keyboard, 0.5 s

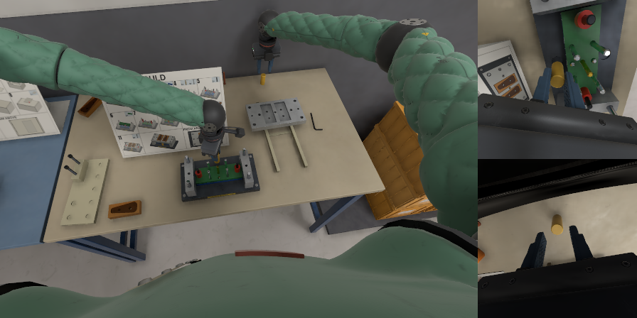R 115 720 877, 0 100 0, 98 0 19, 39. L -80 714 424, 0 100 0, -24 0 -97, 21. Base. Head -9 60. Camera 1654, 0 87 49, 100 0 0

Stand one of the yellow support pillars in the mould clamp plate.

R> r1 s1 L> f7 x21
